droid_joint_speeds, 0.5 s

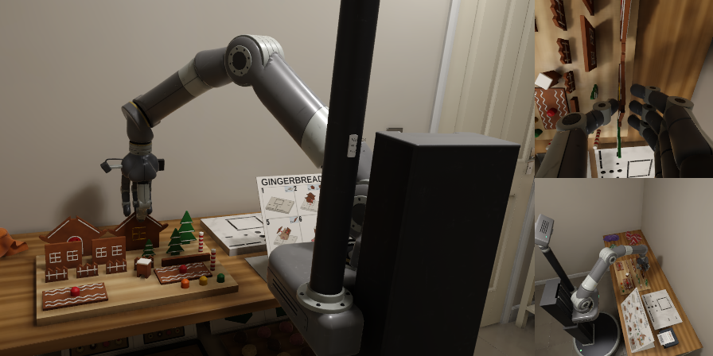R joints -36 45 -2 75 -19 65 12, 629 377 138, 9 1 -100, 99 10 9, 16, tips 0 -21 176, 30 19 178, 0 19 178, -30 18 178. Torso joints 803. Base. Camera -630 497 594, 90 -36 -26, -35 -93 7

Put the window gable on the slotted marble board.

[0.00, 0.05, 0.00, 0.02, 0.02, -0.08, 0.03, 0.89, 0.000, 0.000, 0.000, 0.000, 0.000, 0.000, 0.000, 0.000, 0.000, 0.000, 0.000, 0.000, 0.000, 0.000, 0.000, 0.000]
